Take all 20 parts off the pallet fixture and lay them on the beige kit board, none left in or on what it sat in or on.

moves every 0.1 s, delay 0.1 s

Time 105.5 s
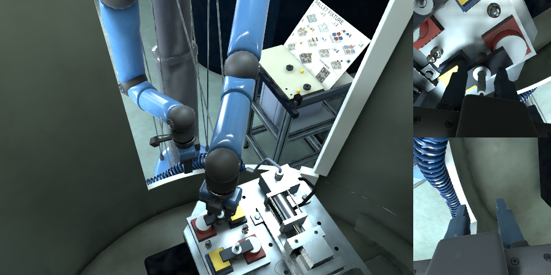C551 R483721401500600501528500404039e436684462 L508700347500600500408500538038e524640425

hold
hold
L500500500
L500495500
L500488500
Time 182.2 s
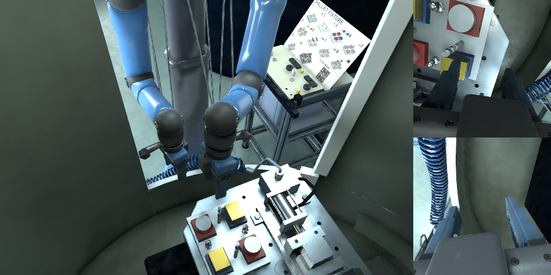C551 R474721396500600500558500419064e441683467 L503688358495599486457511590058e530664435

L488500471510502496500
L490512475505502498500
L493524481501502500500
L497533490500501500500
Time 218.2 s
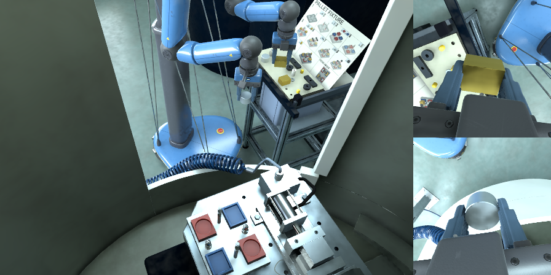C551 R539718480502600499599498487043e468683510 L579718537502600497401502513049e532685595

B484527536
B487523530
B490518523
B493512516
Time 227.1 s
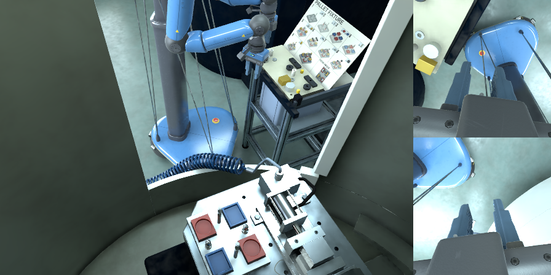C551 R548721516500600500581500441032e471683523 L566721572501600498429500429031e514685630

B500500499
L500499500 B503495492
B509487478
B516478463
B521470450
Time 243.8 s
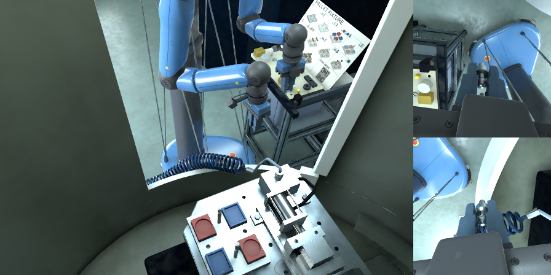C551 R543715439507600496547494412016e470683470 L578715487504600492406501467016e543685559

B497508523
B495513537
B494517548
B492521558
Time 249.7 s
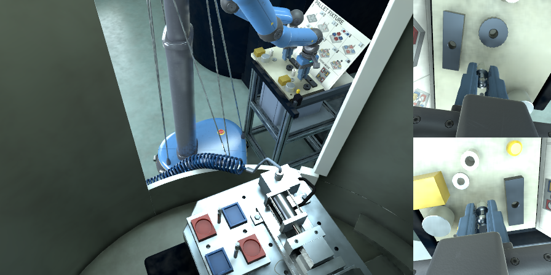C551 R618765562500600500592500538016e559669521 L605765600500600500408500461016e528685600

R499507500 L500507500
L499503500
hold
hold
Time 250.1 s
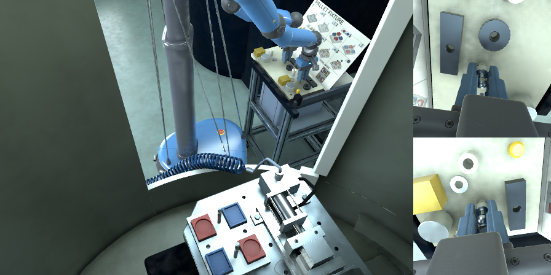C551 R618767562500600500592500538016e562667523 L605767600500600500408500461016e529685600

R499501499500500500516 L500501500500500501516
hold
hold
hold
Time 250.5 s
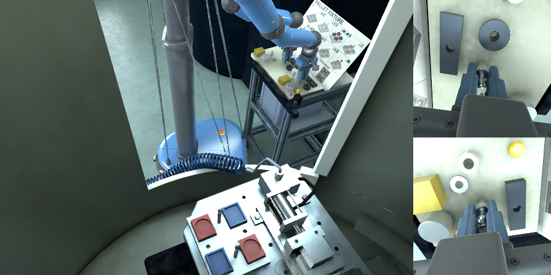C551 R618767562500600501592499538016e561668522 L605767600499600500408499461016e529685600

R500501500
hold
R500497500 L500496500
R500492500 L499491500
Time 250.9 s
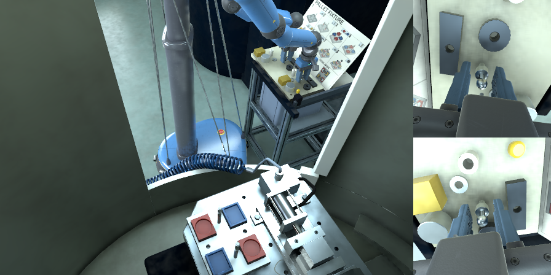C551 R618767562500600500592500538032e562667523 L605767600499600500408499461032e529685600

R500483500 L499482500
R500472500 L500471499
R496467494 L495464493500501500500
R490466484500501500500 L487463482500503500500
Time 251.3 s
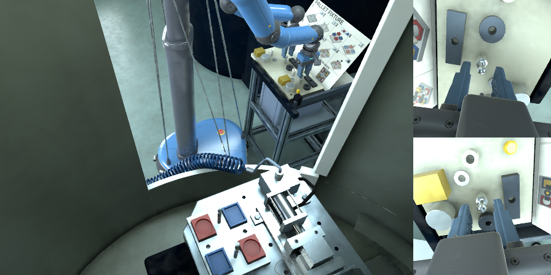C551 R618758562500600501592499538032e557671520 L605757600500600500408500461032e527685600

R483469474500502501540 L480466473500504500540
R477476465499503501540 L475468468500505500540
R474481459499503500540 L473469465500505500540
R474482458500503500540 L474469465500505501540
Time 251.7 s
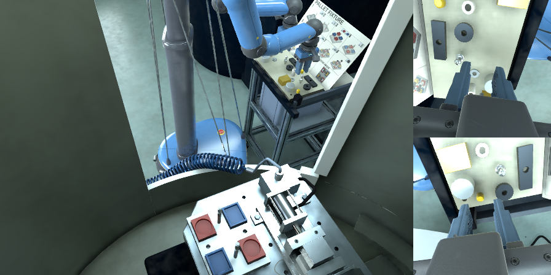C551 R610746549500600500594500535033e544679509 L595742588500600500405500467032e518685601

R474483459500503501535 L474470465500506501536
R474483459499503501500 L474470465500506501500
R475482459499503500500 L476472468499505501500
R475482459499503500500 L478476471499504501500
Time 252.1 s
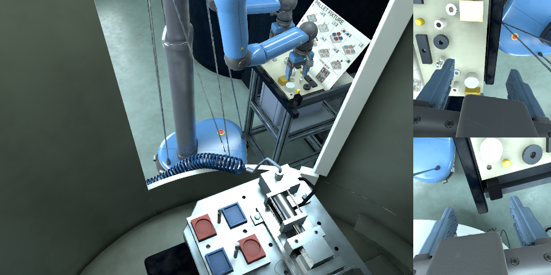C551 R597736529500600501595499530074e524685496 L583727571500600501403500476074e512684605

R474483459499504501500 L483481478500503501500
R474483458500504501500 L489488485500502500500
R474482458500503500500 L494494492
R474482459499503500500
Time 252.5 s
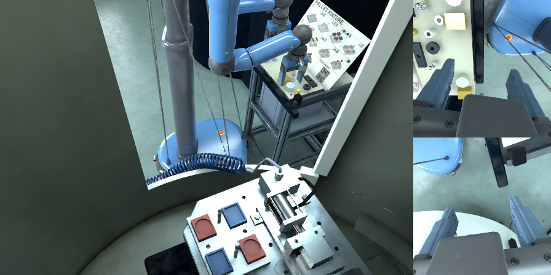C551 R587729512500600501597500526074e513685491 L578721564500600501402500479074e513684606

R476484463499503501500
R480486467499503501500 L500500500
R485490475
R490493484499501500500
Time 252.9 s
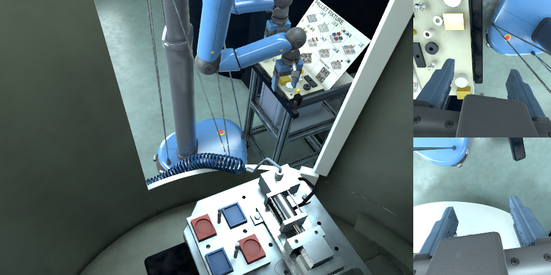C551 R578722497500600501598500521074e501684491 L577721564500600501402500479074e513684606

R494496491
R498499496
hold
hold
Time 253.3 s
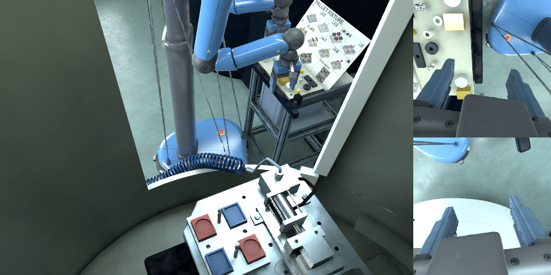C551 R575721494500600500598500521074e498683492 L577721564500600501402500479074e513684606

hold
B500499497
B502495488
B504491475
B505487462
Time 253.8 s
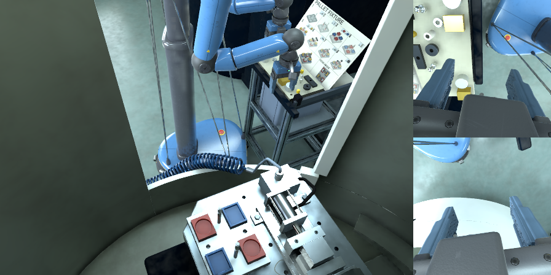C551 R575721492500600500598500519074e498683491 L578721562500600500402500481074e514684605

B506483450
B507479441
B508477435
B508475430
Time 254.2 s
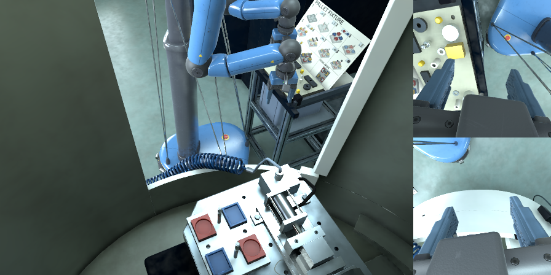C551 R568721474500600500600500505074e492683484 L581721543500600500400500496074e525684594

B508475428
B508475429
B508476431
B507478437
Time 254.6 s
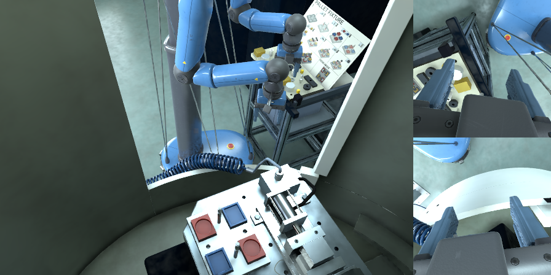C551 R553721449500600500598500483074e481683476 L581721513500600501402500517074e537684576

B506482446
B506485456
B504489468
B502494481
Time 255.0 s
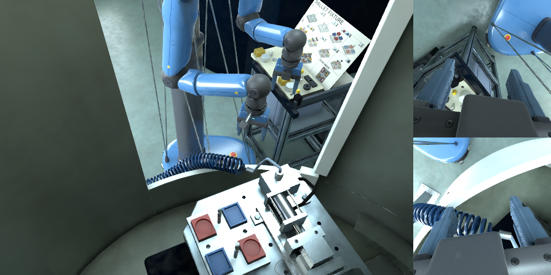C551 R538721432500600500594500466074e471683472 L576721491500600501406500534074e544684560

B501498491
B503497490
B505493479
B507489466
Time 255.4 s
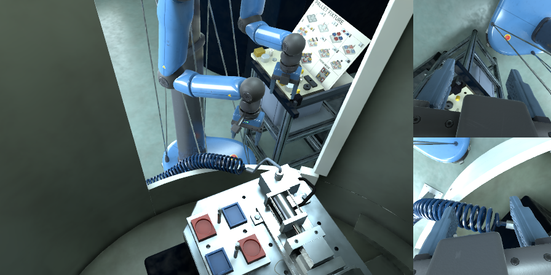C551 R533721429500600500592500462074e469683471 L575721486500600500408500538074e546684556

B509486454
B512482444
B513480436
B513478431
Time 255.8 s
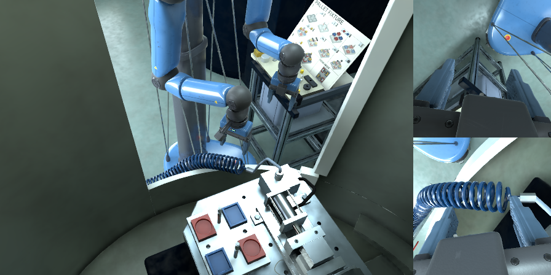C551 R521721418500600500586500449074e462683468 L569721468500600500414500551074e550684542

B514478428
B514478428
B513479431
B512480437
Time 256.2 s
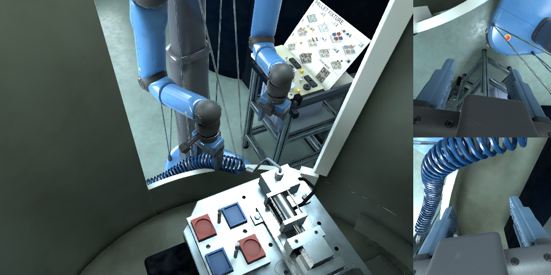C551 R497721404500600500573500432074e451683467 L556721443500600500427500568074e553684519

B511483444
B509486454
B507490466
B504494480
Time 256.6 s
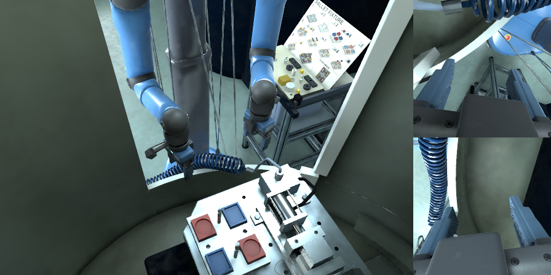C551 R476722397500600500560500420074e442683467 L541721425501600501440500580074e552684501

B502498492
hold
hold
hold
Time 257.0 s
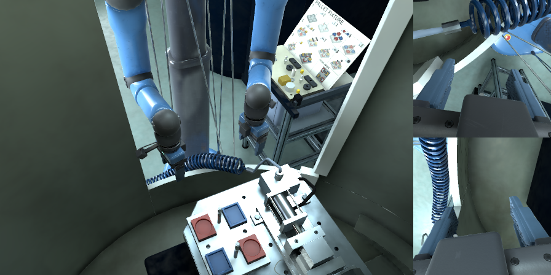C551 R472721397500600500557500418074e441683467 L538721422501600500443500582074e552684497

hold
L499499499
L497496497499500500500
L496491494497501501500
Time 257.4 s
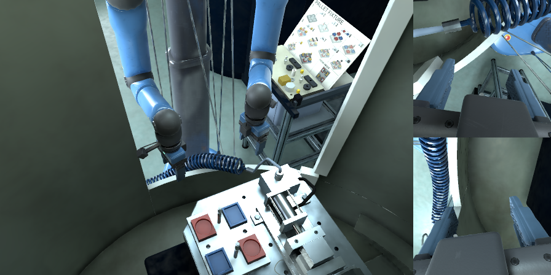C551 R472721397500600500557500418074e441683467 L538721422500600500443500582074e552684497

L492483488493501502500
L488475482490502502500
L483467476487503503500
L480462472486502504500
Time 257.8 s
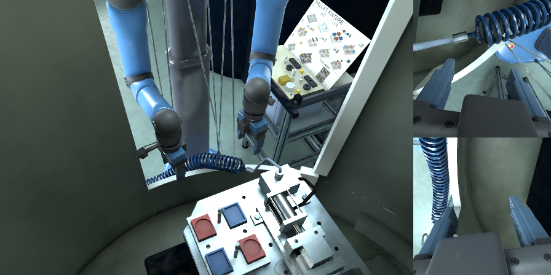C551 R473721397500600500557500418074e441683467 L534714417498600491445507583074e551685495

L479459470486502504500
L479459470487503504500
L479461469488503504500
L479464466490503504500
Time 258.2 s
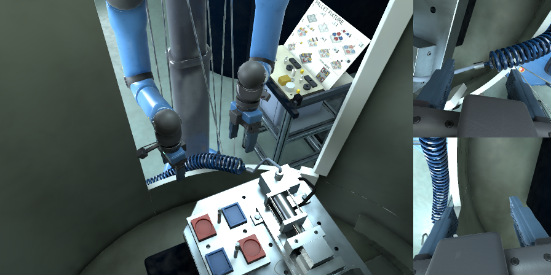C551 R472721397500600500557500418074e441683467 L525696404492595470447521582074e549685485

L478470461492503503500
L478478457495503501500
L479487455499503499500
L480493454503503498500
